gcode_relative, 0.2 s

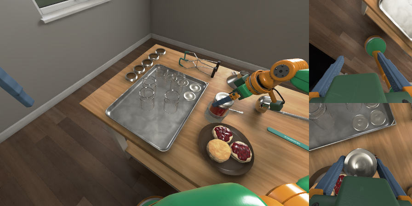R 410 -352 1037, 38 16 -91, 38 -93 -1, 71. L 347 250 1241, 0 0 -100, 0 -100 0, 80. Camera 128 -17 1449, 61 -12 -78, -19 -98 0

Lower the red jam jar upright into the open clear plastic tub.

T1 G91 G1 X0.5 Y0.0 Z-13.6 A0.1 B0.2 C0.0 S61.2
